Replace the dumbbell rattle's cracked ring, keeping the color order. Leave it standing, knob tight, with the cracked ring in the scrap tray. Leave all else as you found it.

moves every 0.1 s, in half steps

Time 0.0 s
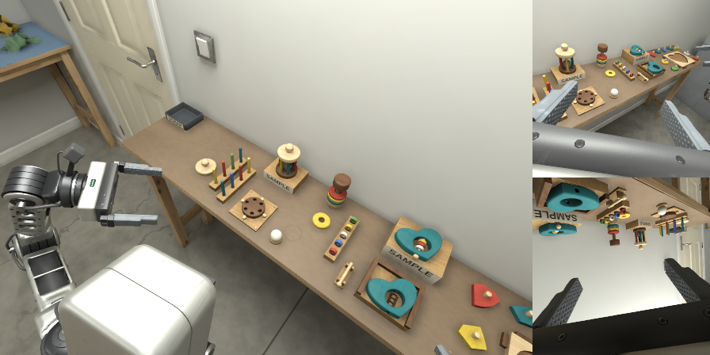C550 R561636267492532594401510488110e575688206 L447617335594530515515502401110e360663331

hold
R500496500 L500496500
R500486500e500486500 L500486500e500486500
R500472500e499472502 L500472500e498472499
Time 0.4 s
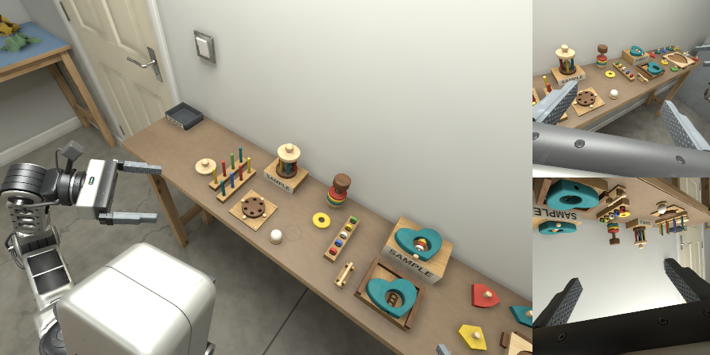C550 R561633267492532594401510488110e576687206 L447615335594530515515502401110e360662331

R500460500e500460500 L500460500e500460500
R500452500e503450497 L500452500e505454504
R500452500e503450497 L500452500e507454505
R500458500e501458498 L500458500e503458503
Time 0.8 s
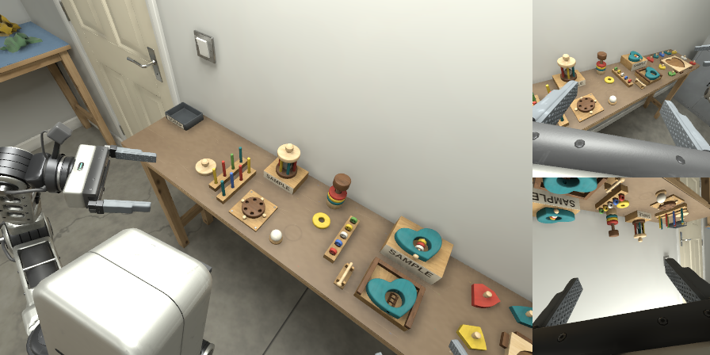C550 R560623267492532594401510488110e576677206 L447605335594530515515502401110e361652332

R500460500e500462500 L500460500e500460500
R500460500e500460500 L500460500e500460500
R500460500e500460500 L500460500e500460500
R500462500e499462502 L500462500e498462499
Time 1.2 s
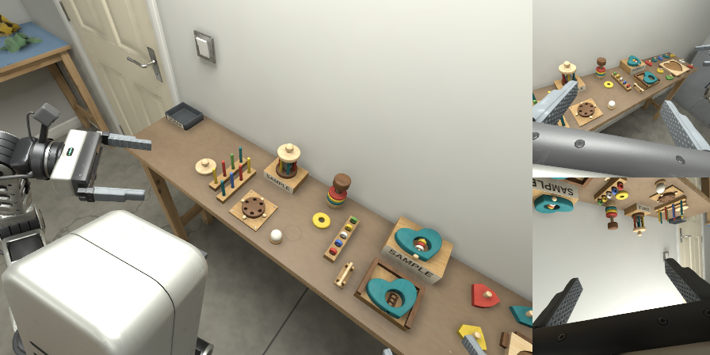C550 R560614267492532594401510488110e576668205 L447596335594530515515502401110e361644332

R500462500e499462502 L500460500e498460499
R500462500e500462500 L500460500e498460499
R500462500e500464500 L500462500e500462500
R500462500e500462500 L500462500e500464500
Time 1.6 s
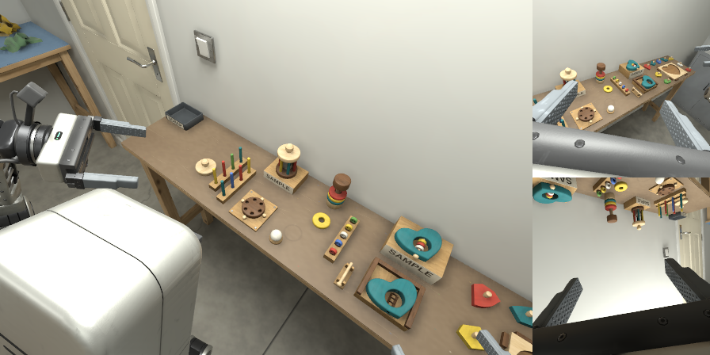C550 R560606267492532594401510488110e576659206 L447587335594530515515502401110e361635332

R500468500e497468501 L500468500e497466497
R500478500e494480504 L500478500e491474492
hold
hold
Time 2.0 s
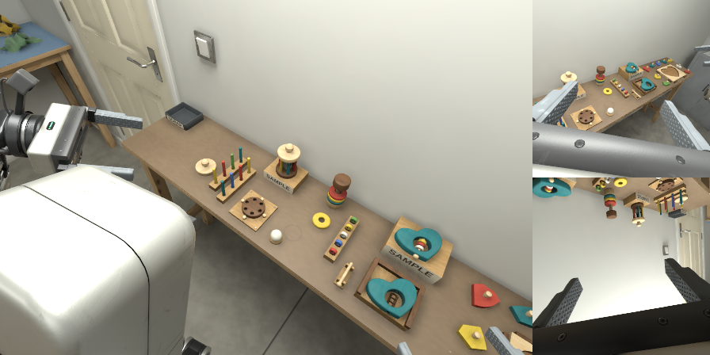C550 R560602267492532594401511488110e575655206 L447584335594530515515502401110e359629330

hold
hold
hold
B501500500
B510500500
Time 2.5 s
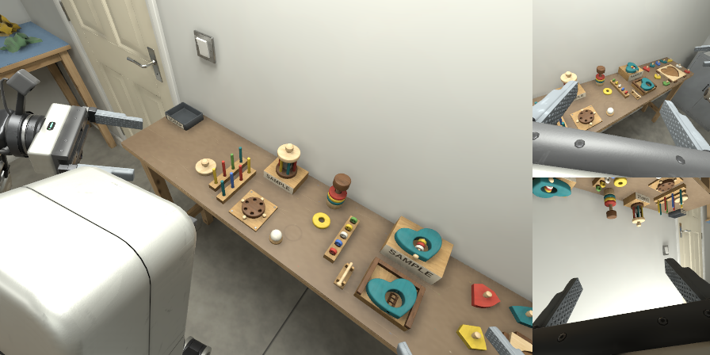C550 R560602267492532594401510488110e575655206 L447584335594530515515502401110e360630331

B525500500
B541500500
B550500499
B553500499
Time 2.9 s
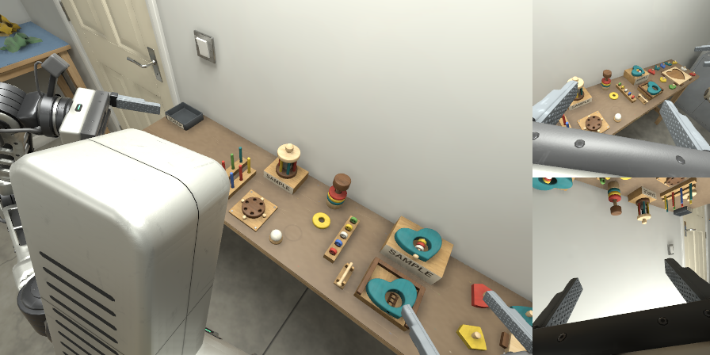C550 R566602278492532594401510488110e582655220 L452584346594530515515502401110e366630345

B550500500
B540500500
B526500500
hold
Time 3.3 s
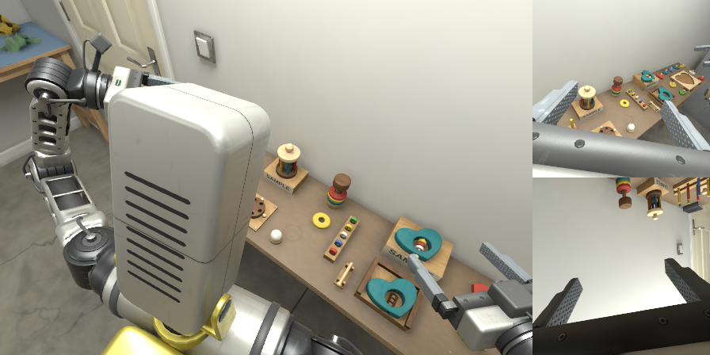C550 R575602298492532594401510488110e589655236 L462584366594530514515502401110e374630361

hold
hold
hold
hold
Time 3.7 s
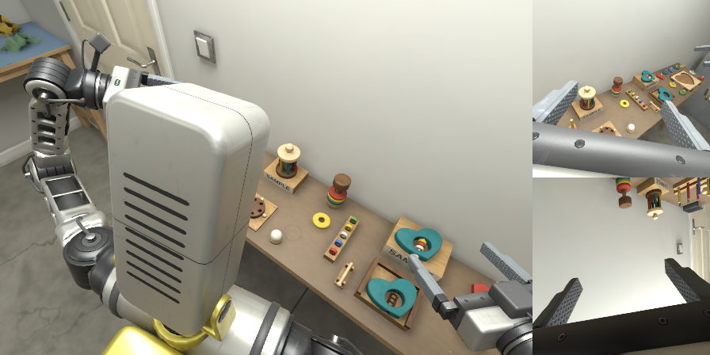C550 R574602297492532594401510488110e589655236 L461584365594530515515502401110e374630361

hold
R500502500 L500502500
R501508503 L508508501
R501516507 L521518502499500502500
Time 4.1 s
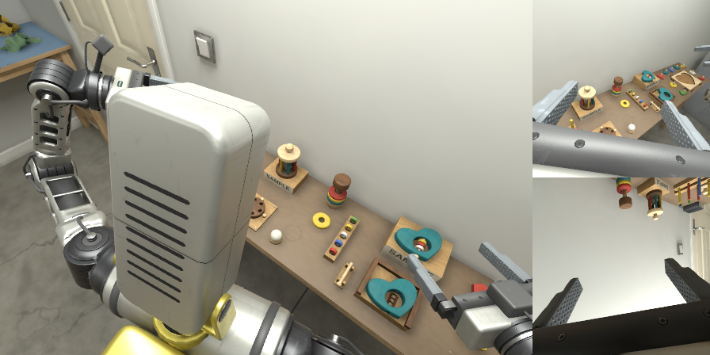C550 R575603297492532594401510488110e589656237 L462584365594530515515502401110e374630361

R503528514 L538536503498498504500
R503542519502498501500 L552552505498498504495
R505556524 L565564506498498504500
R505566528 L571570507498498506500
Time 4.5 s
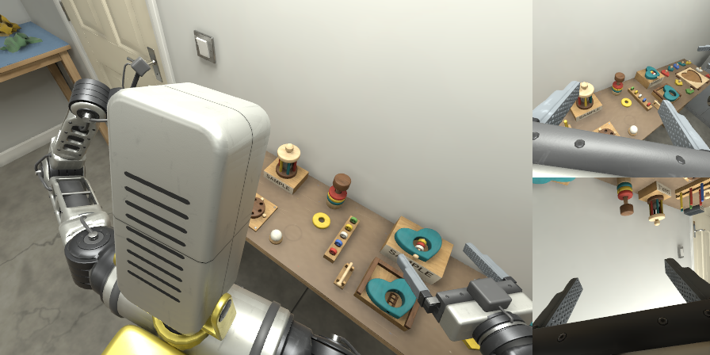C550 R575613302491531595401510487110e585665239 L475597367593534516516501401105e377633363

R506572531501498498500 L571572507499496506500
R506572533 L571572507500496504496
R502570536 L571570507498498504500
R500568541497500501500 L573570507498498506500
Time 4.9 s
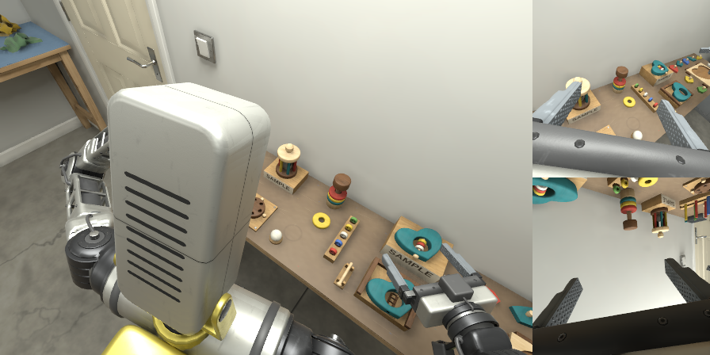C550 R576629310490531595402511486110e573680243 L491613368591538517518501402101e385638368

R497562549494500499500 L573572507498496506500
R493550558487500499500 L573572507498496506495
R486532564481500498500 L571572507499498506500
R480512567477502497500 L570572508499498506500
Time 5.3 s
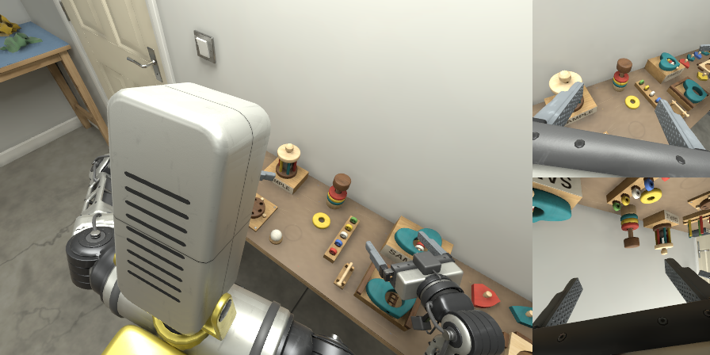C550 R574638323490541591402510485110e571682244 L507629369589542519520501402096e398645373

R475490563476504496500 L571572507498496506500
R474476556473504497500 L570570508498496506496
R478470545477504497500 L562560507
R483468534482504497500e564376503 L552552505498498504500
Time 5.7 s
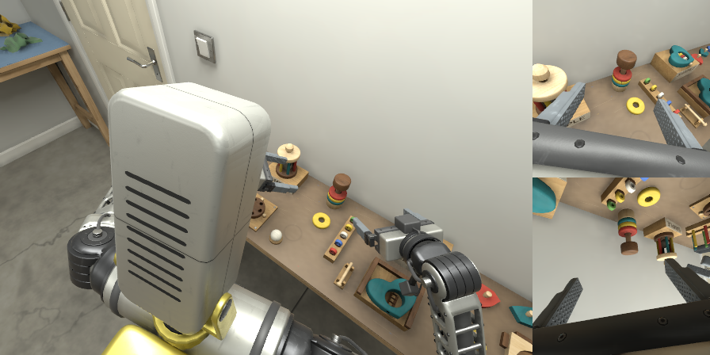C550 R569635334493556583402511485110e589660246 L520642371587545520522500402092e411653374

R485468526485504500500e547372492 L546548504498498504500
R489470521487504501500e530406515 L548548505498498504500
R492472518488504502500e517456553 L550550506498498504500
R490474518489504500500 L551552507498496504495
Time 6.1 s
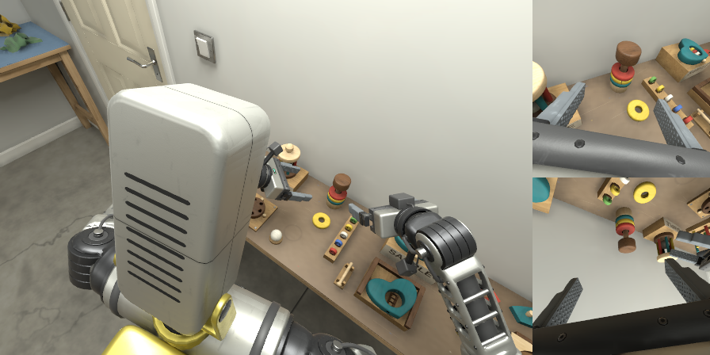C550 R566628340496565576401509487110e597641251 L532654372585549521524500403092e420658373

R492480514492502499500 L559558506500496504500
R493486510494500498500 L565566506499498506500
L565566506498498506500
L557556505498498504500
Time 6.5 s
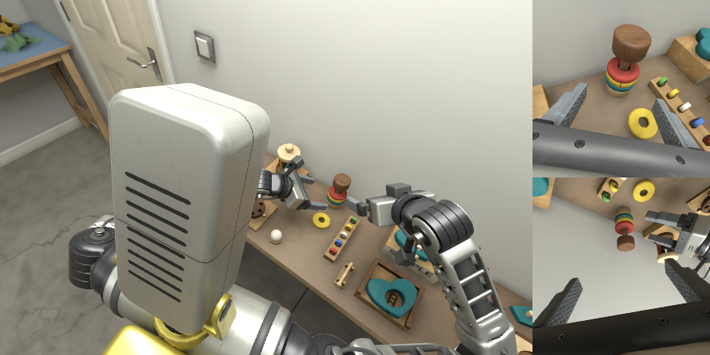C550 R565626342497568573401510487110e597639261 L546668373583552522526500403087e432663370

L540540504499498502500
L524524504499498502497
L510510502
hold
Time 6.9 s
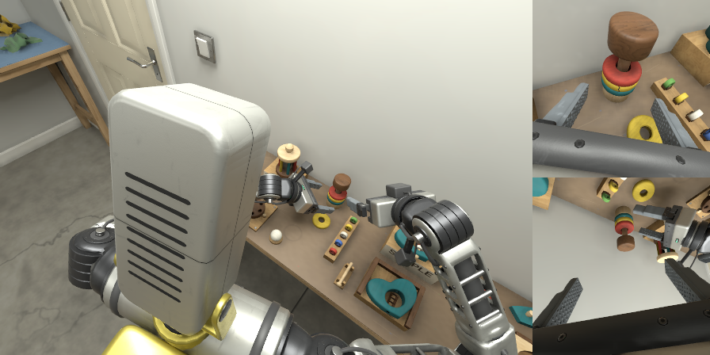C550 R565626342497568573401510487110e597639261 L551673373582553522526500404084e437665368

hold
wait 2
L507506503
L515514506500500500493
L526526511
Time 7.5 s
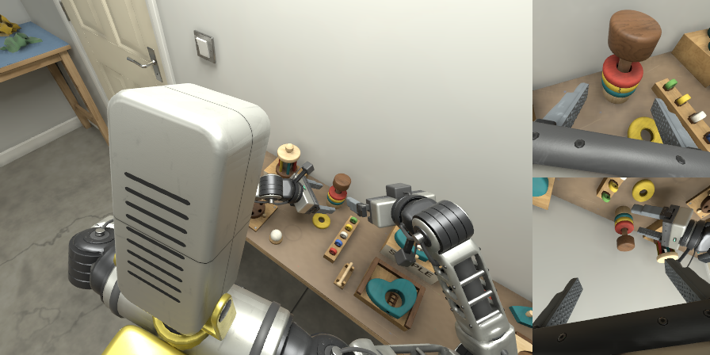C550 R565626342497568573401510487110e597639261 L552674374582553522527500404084e438665367

L535534515500500500488
L533534514
L528528512
L520522509
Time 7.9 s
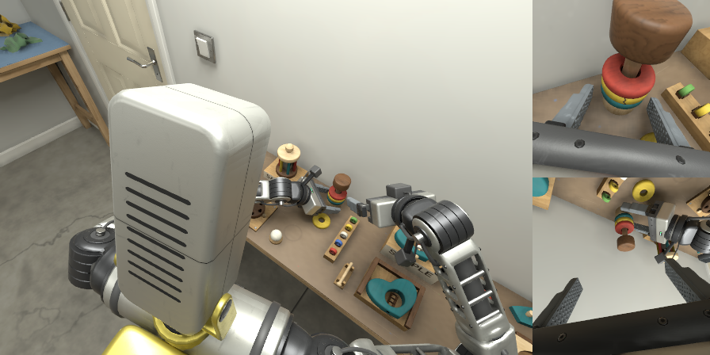C550 R565626342497568573401510487110e597639261 L559681377582553522527500404072e444666365

L513514506
L506508502
L502502501500500500497
L500500500500500500497
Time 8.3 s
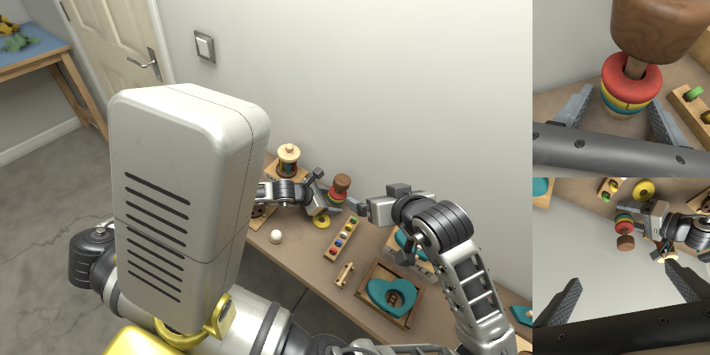C550 R565626342497568573401510487110e597639261 L561683378582553522527500404072e445667364

L500498500500500500487
hold
L500500500500500500474
hold
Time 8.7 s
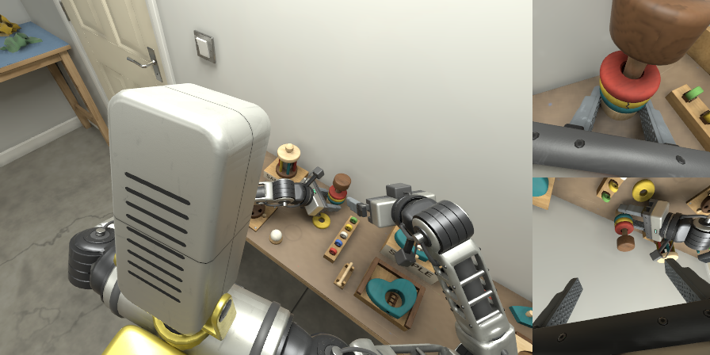C550 R565626342497568573401510487110e597639261 L561683378582553522526500404048e445666364

hold
hold
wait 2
R497498501498504504500 L500494500
R494496499496510505491 L500486500
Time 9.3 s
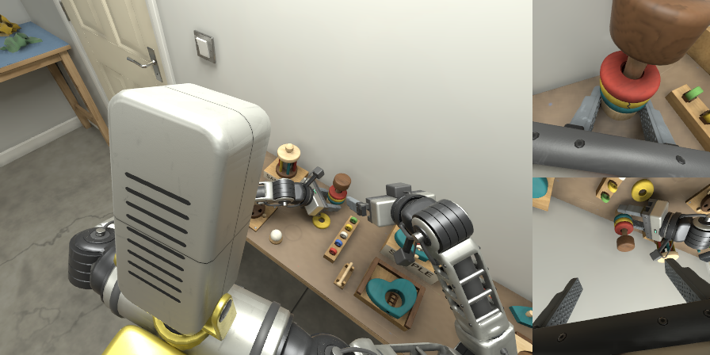C550 R564626342498569573401508489110e597639261 L561682378582553522527500404048e445666364

R485494500494518508500 L499470497503502499500
R478494499491524511491e500474535 L494458493e496480514
R477492499489528515500e501462533 L483452484507506499500
R477492499489530515493e501454529 L471452470514510497500
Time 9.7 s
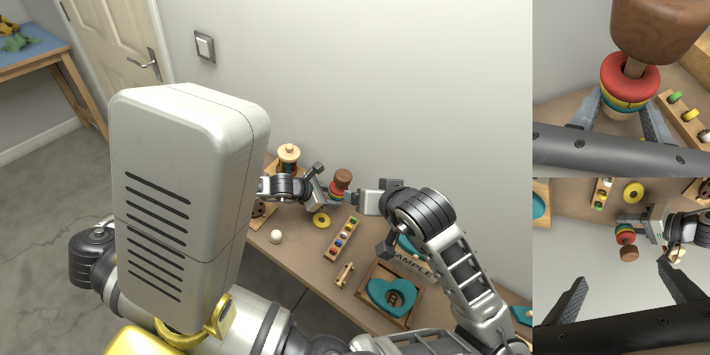C550 R560624341504573568400499507086e597634268 L559674375583552522523504403048e444663367

R477492503488532517500e498448530 L464454463519512497500
R479492504488532517494e496448529 L462458462518512499500e479492508
R479494504488532517500e493450525 L467466466515512500500e473490512
R481496505488532517495e492452525 L474474474513510499500
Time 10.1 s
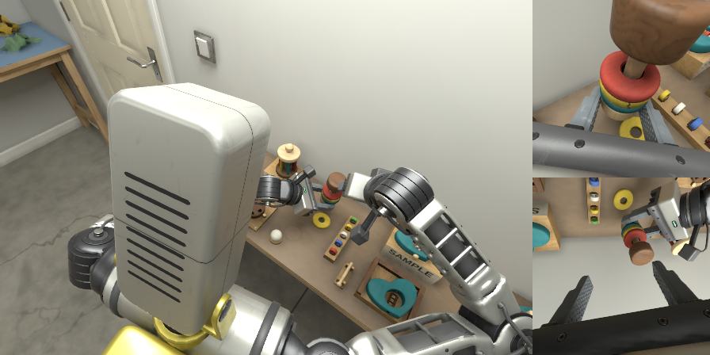C550 R556623342510579560405490529080e597623275 L552666368585548521516515402048e437661370

R481494509488530517500e491452522 L481480483509506499500
R483494510489530515496e488448519 L488488488505504498500
R485496511489532515500e486450518 L496494494503502499500
R485496511488532517496e485452515
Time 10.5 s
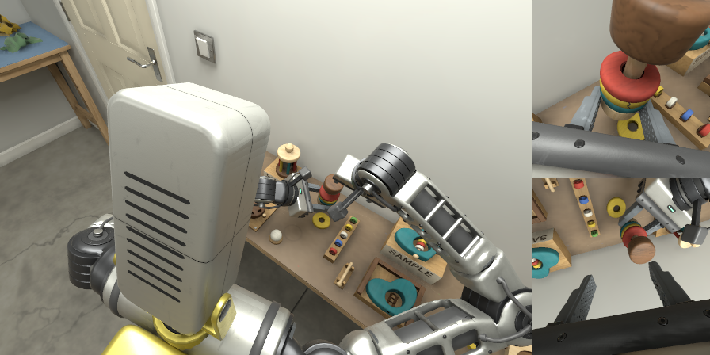C550 R551622345513586549418482554067e594612279 L549663365586547521512520403048e435660371

R486496512488532517500e486456512
R486496513488530517500e485456511
R487498516488530517500e483456510
R490498518489532515496e483466514
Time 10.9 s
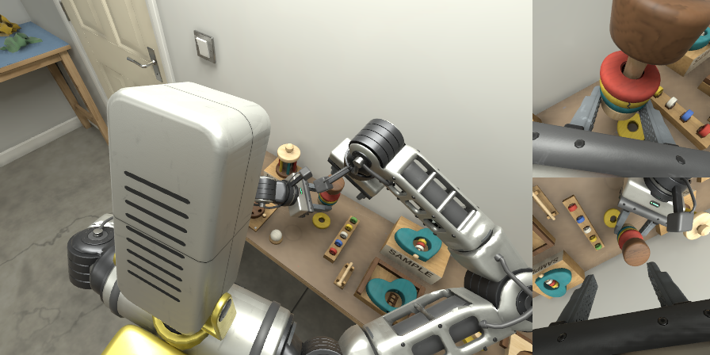C550 R549621347513591539433479571067e590602282 L549663365586547521512520403048e435660371

R491498520489532515500e480472522
R491498520488530517500e482474516
R493500521491530516500e485480515
R493500521491530516500
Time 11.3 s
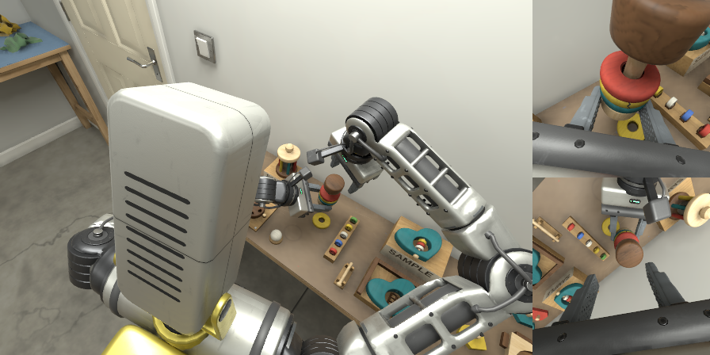C550 R547621352510595529455478587063e586596286 L549663365586547521512520403048e435660371

R495500522490526513500
R498500521491524511500
R497500516493518510500
R498500510497512507500
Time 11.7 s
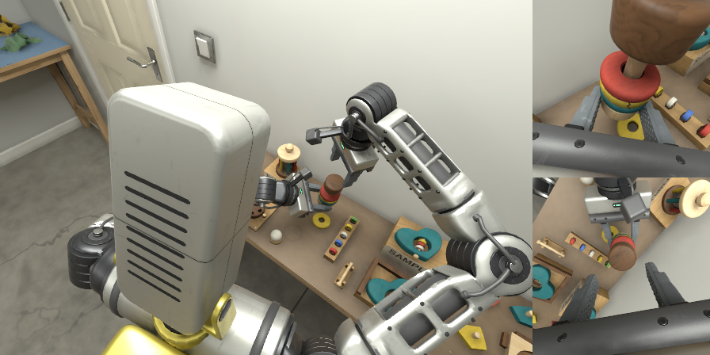C550 R546621356505598521474481595063e583595291 L549663365586547521512520403048e435660371

hold
R499500502
hold
hold
R500500500499532506500
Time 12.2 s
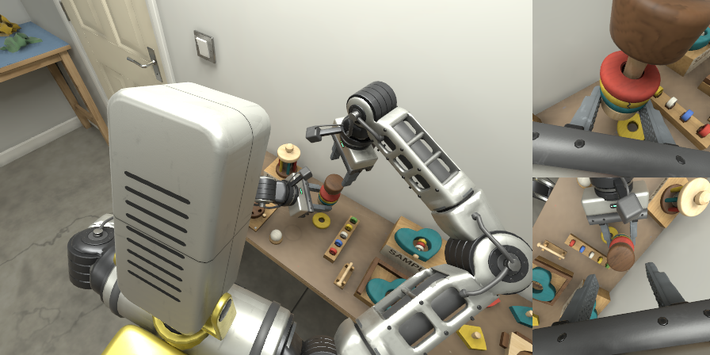C550 R546621357504598521476481595063e583595292 L549663365586547521512520403048e435660371

R500500500501566513500
R500500500504578517500
R500500500504578515500
R499500497502578516500e494474484
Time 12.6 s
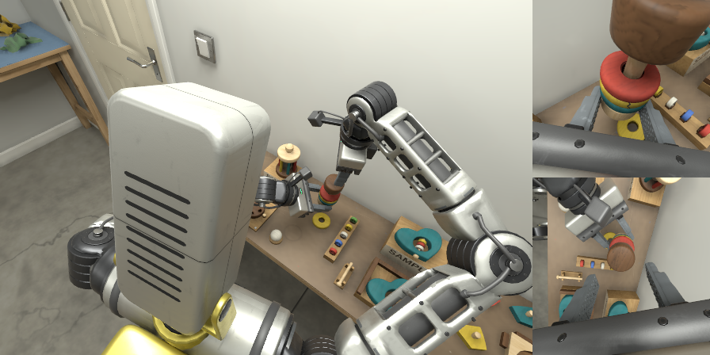C550 R546621357505598520530479593063e583594291 L549663365586547521512520403048e435660371

R498502499502572516500
R501510503502544510500 L498498499
R502524505501516503500
R502546510
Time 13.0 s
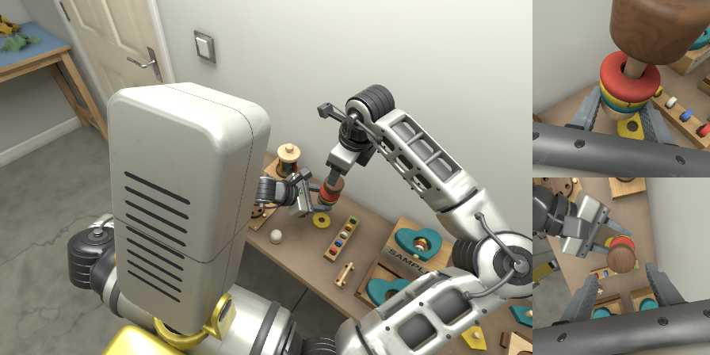C550 R546624357505598520562481577063e583592289 L549663365586547521512520403048e435660371

R501560513501500498497e507516505
R501560513
R502550510
R501538507
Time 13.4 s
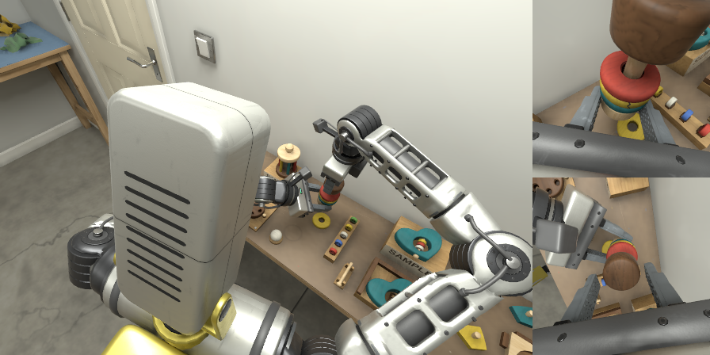C550 R547636360505598520561481577060e584596290 L549663365586547521512520403048e435660371

R500526504
R501512503
R502504501498500499497
R500500500
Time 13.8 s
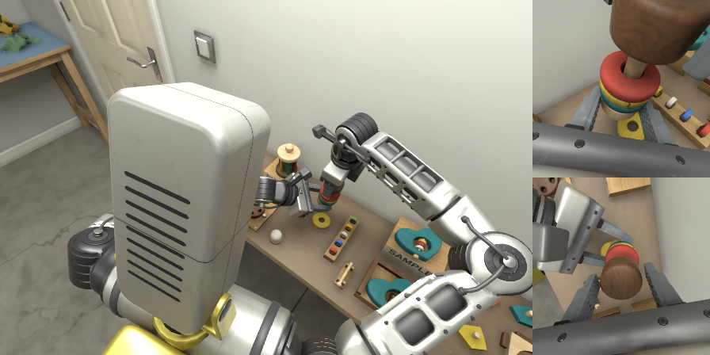C550 R547640361505598520561481577059e585597291 L549663365586547521512520403048e435660371

R498500499500500500495
hold
R500498500
R500498500500500500476
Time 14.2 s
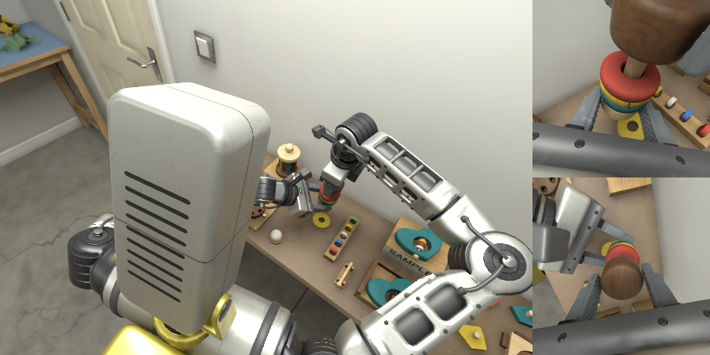C550 R547640360505598520561481577054e585597291 L549663365586547521512520403048e435660371

hold
R500500500
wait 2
R500500500498454490500 L500500500500504500500
R500500500494410482500 L500500500500506500500
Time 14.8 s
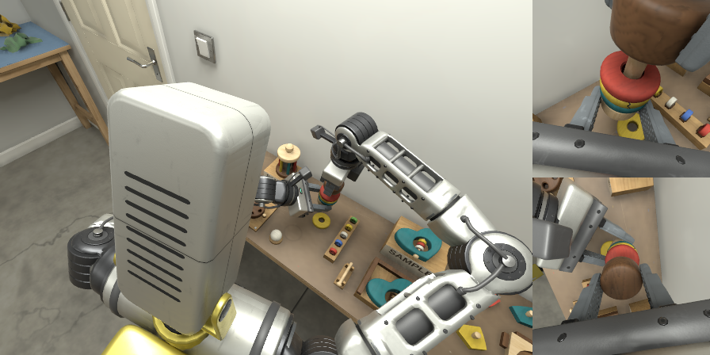C550 R547639361506598520551480584049e585598291 L549663365586547520512520403048e435660371

R500500500494392478500 L500498500501510503500
R500498500494390478500 L500498500501512503500
R500500500494390478500 L500500500504512502500
R498500499493392480500e501506503 L500500500504512502500
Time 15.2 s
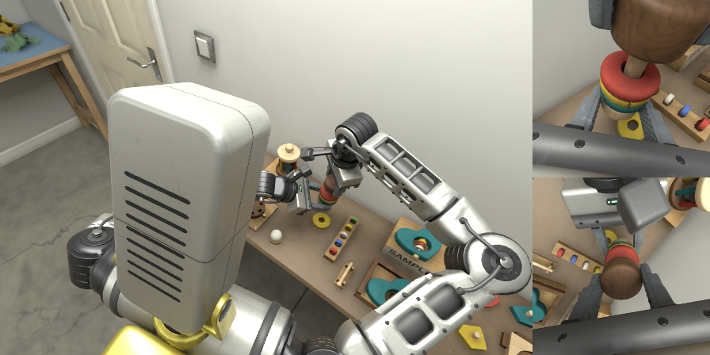C550 R547639361506598521470482594049e585600292 L549663366587548513504520402048e434658372

R499500497492392479500 L501500498506514502500
R501498498492392477500 L501500498505514504500
R500500500492392477500 L501502498503516503500
R499500502494392478500 L498502499503516503500
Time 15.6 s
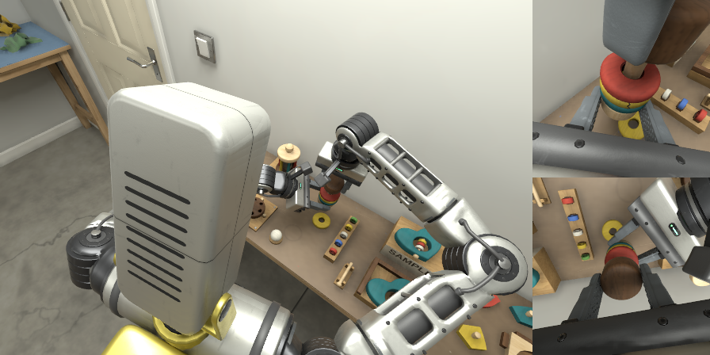C550 R547639360505598520414494551049e586602293 L549663365587550506495521402048e432654374

R499498502494392478500e498502504 L498500499503516503500
R500498500494392478500 L501500498505516504500
R500498500494392478500 L501500498505518504500
R500498500494390478500 L501500498503518503500
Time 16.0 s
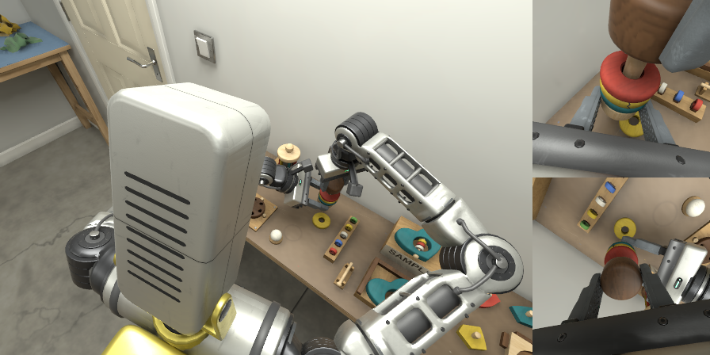C550 R547639360506598520404511473049e586604293 L549663365585552496482521404048e432651375

R499498502493390480500 L501500498503518503500
R498498499493392480500 L501502498503518503500
R498500499493392480500e499502502 L500502500505516504500
R498498499493392480500 L500500500505516504500
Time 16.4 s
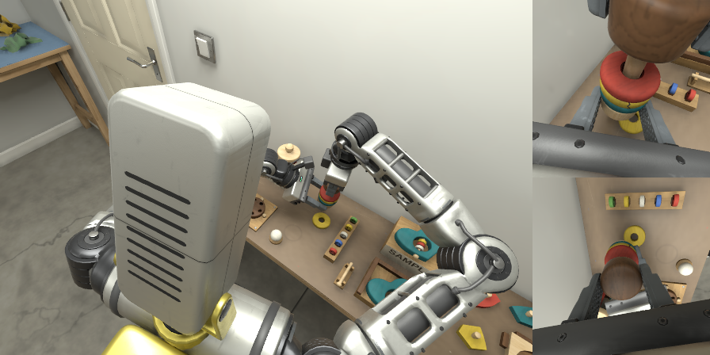C550 R547639361506598521457521412049e586605294 L549663365583554485469521407048e433649376

R498498499491392481500 L500500500506516502500
R498500499492392479500 L499502502504516502500
R500500500492392479500 L501502503503514503500
R501498498492392479500 L500500500503514503500
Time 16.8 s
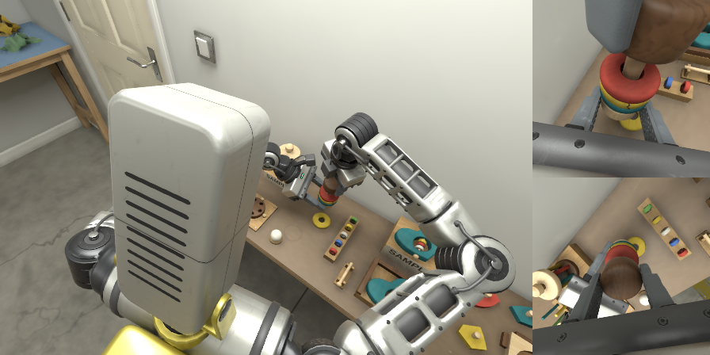C550 R547639361505598521547516413049e586607295 L549663365578557475456521413048e435648375

R501498498492390477500e499500502 L500500500503514503500
R501498498492390477500 L499500502503512503500
R501498498492392477500 L499500502501510503500
R501498498493392475500 L499500502501510503500
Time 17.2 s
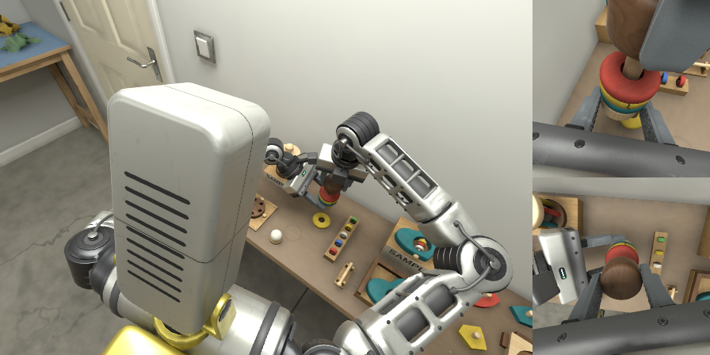C550 R547639361505598520597501475049e586608295 L549663365574559468448521417048e438648375

R501500498495392476500 L499500502501510503500
R501498498494400478500 L497500501501508503500
R503498499495438487500
R500500500498478495500
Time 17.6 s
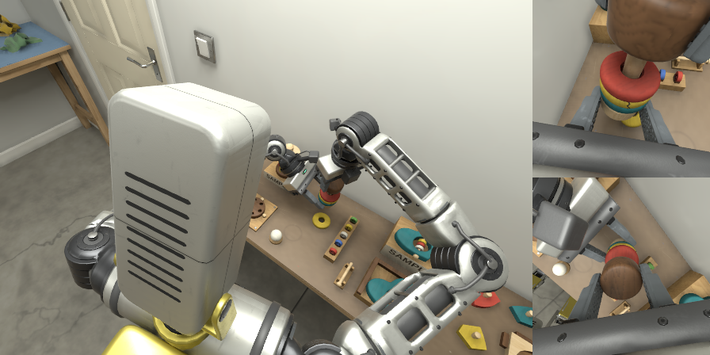C550 R547639361505598520590487541049e586609296 L549663365572560464443521421048e440647375

hold
hold
R501498498498500499510
R500498500498500499508
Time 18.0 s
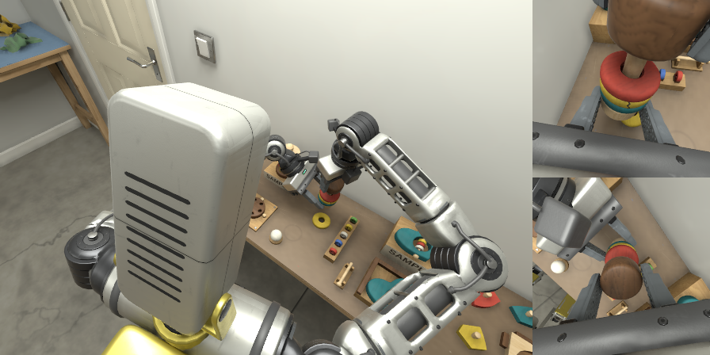C550 R547639360505598520590487543059e586609296 L548663365572560464443521421048e440647375

R500500500500508500500e499492497
R500500500503546508500e500490496 L501498498499496497500
R500500500506586518500 L501498498497494497500
R500500500506604522500 L500500500499492497500
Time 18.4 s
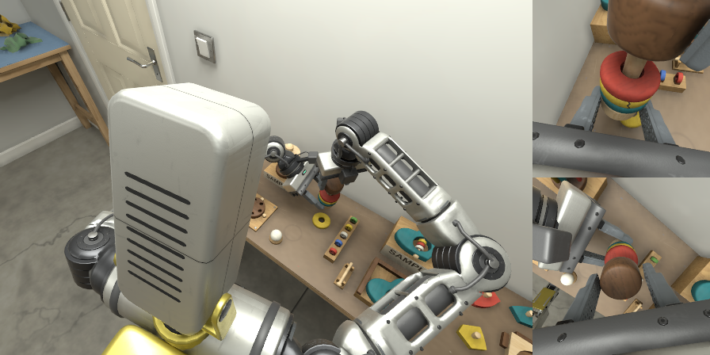C550 R547639361505598520599493510057e586608295 L548663365573559465445521419048e439648375

R500500500504608521500 L501500503499490497500
R500500500504608521500 L500498500499488497500
R500500500506608522500 L500498500499488497500e488496503
R501500498506608522500 L500498500499486497500
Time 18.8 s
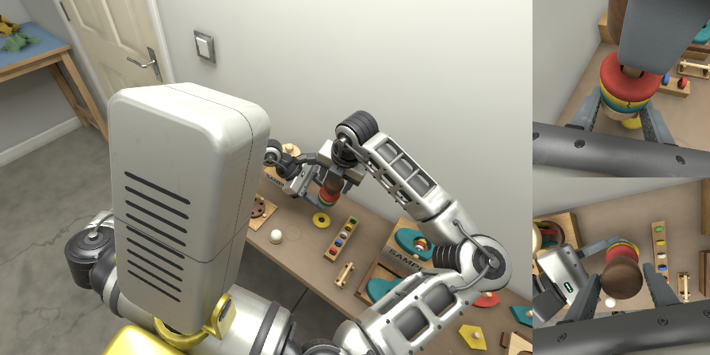C550 R547639361505598520576509435057e586607295 L549663365577557471452521415048e436648375

R500500500506608522500e501490494 L499498502499486497500
R499500502506608522500 L499500502499486497500
R500500500506608522500 L500500500499486497500
R501500498504608521500 L500500500500484496500
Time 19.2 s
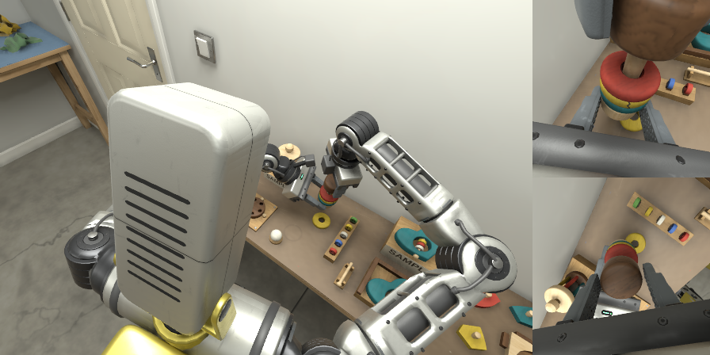C550 R547639361505598520503520402057e586606294 L549663365580556480462521410048e434648376

R498500499504608521500 L500498500500484496500
R497500501506608522500e497486497 L500498500498484495500
R500500500506608522500 L500500500497482497500
R501498498506608522500 L500500500499482497500e493498501
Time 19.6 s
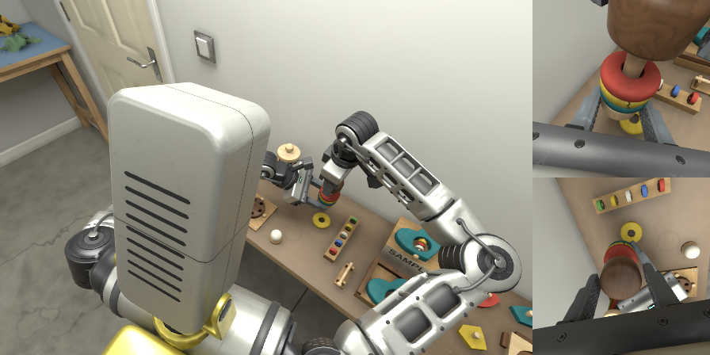C550 R547639361505598520428517433057e586604293 L549663365584553490475521405048e432648376

R500500500506608522500 L500500500500484496500
R500500500506608522500 L500498500500484496500
R500500500504608521500 L500498500499482497500
R500500500504608521500 L500498500499484497500
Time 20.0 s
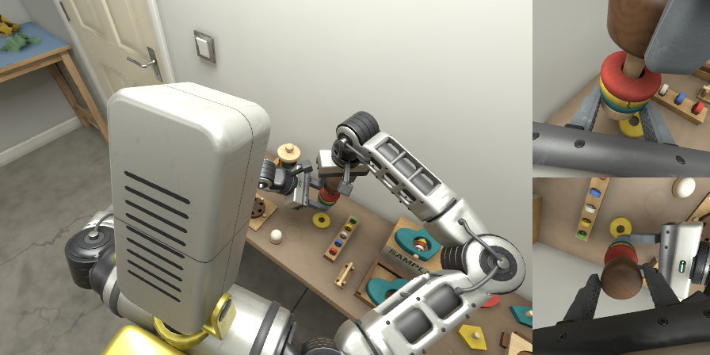C550 R547639360505598520400504508057e586602293 L549663365586551501488521403048e432650375

R500500500506608522500 L500500500500484496500
R500500500506608522500 L500500500500484496500
R500500500504608521500e495484496 L500498500499486497500
R500500500504610521500 L500498500499488497500
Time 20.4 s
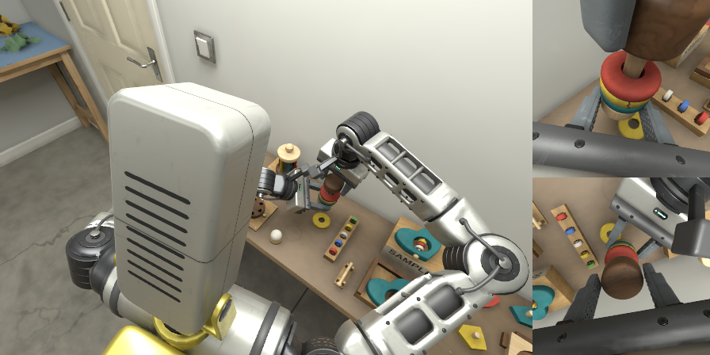C550 R547639360505598520430489571057e585601292 L549663365587549509499521402048e432653374

R498498499506610522500 L498500499499488497500e503508497
R500500500506608522500 L500500500499488497500
R500500500504608521500 L500498500499490497500
R500500500504608521500 L500498500499490497500
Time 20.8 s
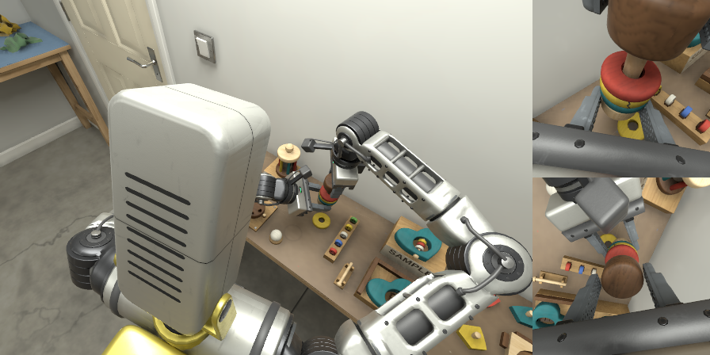C550 R547639360505598520517480596057e585598291 L549663365586548517509520402048e434655373

R498500499505600519500 L500498500501492498500
R500500500503562512500 L500500500501496498500
R500500500502522505500
hold
